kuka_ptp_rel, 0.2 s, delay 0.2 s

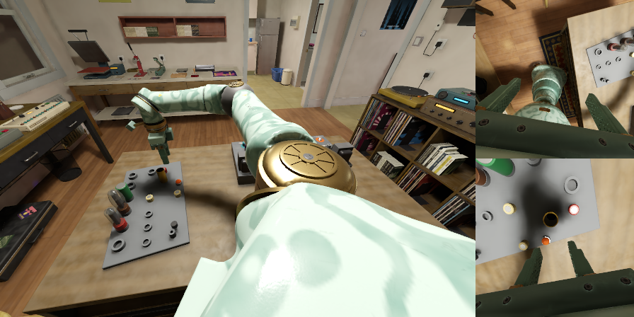R joints 96 64 -99 73 -118 100 -53, 497 -487 136, -1 0 -100, 52 -86 0, 44. L joints 136 10 -104 86 164 -107 104, 410 13 376, 0 0 -100, 0 -100 0, 110. Torso joints 378. Base. Head -72 39. Camera 74 -73 547, 24 -74 -63, -95 -31 0

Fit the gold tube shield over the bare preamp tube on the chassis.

R: PTP_REL {A1 -1.53, A2 -1.63, A3 0.32, A4 -1.84, A5 0.48, A6 -1.47, A7 0.46}
L: PTP_REL {A1 -0.03, A2 0.05, A3 -0.01, A4 0.00, A5 -0.02, A6 0.00, A7 -0.04}
